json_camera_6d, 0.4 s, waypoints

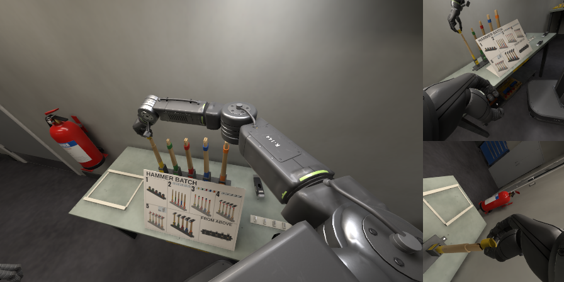R -288 -29 638, 6 47 88, -98 -14 14, 13, tips 12 26 105, 20 51 106, 5 52 106, -9 36 47, -18 35 42. L -523 382 356, 31 82 48, -50 57 -65, 23, tips 13 -21 105, 20 -58 105, 5 -57 105, -8 -34 55, -18 -33 49. Base. Head -25 44. Camera 759, 0 -72 -70
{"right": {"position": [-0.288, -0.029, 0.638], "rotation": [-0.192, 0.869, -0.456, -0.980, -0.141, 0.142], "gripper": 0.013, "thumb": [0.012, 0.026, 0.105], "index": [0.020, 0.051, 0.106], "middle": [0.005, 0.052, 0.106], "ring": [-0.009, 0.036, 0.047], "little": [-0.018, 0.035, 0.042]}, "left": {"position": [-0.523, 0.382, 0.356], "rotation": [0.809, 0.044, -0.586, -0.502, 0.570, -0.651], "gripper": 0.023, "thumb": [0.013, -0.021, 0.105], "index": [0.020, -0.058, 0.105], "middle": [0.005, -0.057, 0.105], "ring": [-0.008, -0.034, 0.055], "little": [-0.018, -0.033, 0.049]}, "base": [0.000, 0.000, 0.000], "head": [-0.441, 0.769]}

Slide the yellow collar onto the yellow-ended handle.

{"right": {"position": [-0.285, -0.025, 0.640], "rotation": [-0.303, 0.820, -0.485, -0.951, -0.231, 0.204], "gripper": 0.001, "thumb": [0.014, 0.038, 0.102], "index": [0.019, 0.045, 0.104], "middle": [0.005, 0.047, 0.104], "ring": [-0.009, 0.035, 0.047], "little": [-0.018, 0.035, 0.042]}, "left": {"position": [-0.522, 0.382, 0.356], "rotation": [0.809, 0.044, -0.586, -0.502, 0.570, -0.651], "gripper": 0.023, "thumb": [0.013, -0.022, 0.105], "index": [0.020, -0.058, 0.105], "middle": [0.005, -0.057, 0.105], "ring": [-0.008, -0.034, 0.055], "little": [-0.018, -0.033, 0.049]}, "base": [0.000, 0.000, 0.001], "head": [-0.440, 0.769]}
